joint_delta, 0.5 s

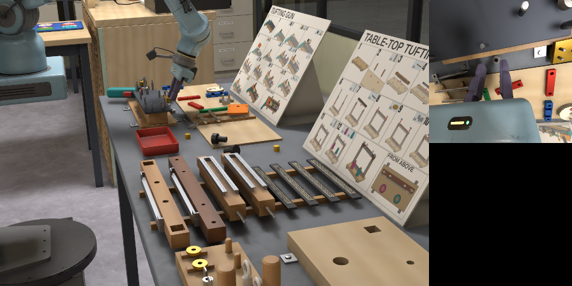R joints 25 55 -5 93 -26 63 -39, 474 -262 805, -41 0 -91, 0 100 0, 26. Torso joints 521. Base. Camera 188 -1858 1218, 23 91 -33, 96 -26 -4

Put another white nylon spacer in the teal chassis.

R500514500498505484509500
